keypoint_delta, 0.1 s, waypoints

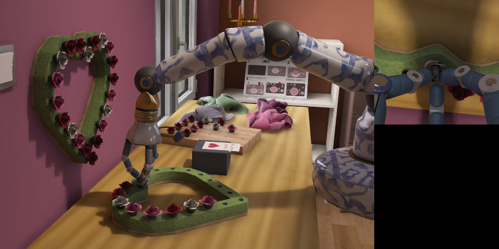R -116 452 1142, -10 100 1, -56 -4 -83, 11, tips 0 -14 143, 12 7 143, -10 6 144. Base. Camera 529, 0 27 96, 100 -1 0

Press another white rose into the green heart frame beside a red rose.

R499510501498500497503501504t500498501i500500501m500500501 B500500499
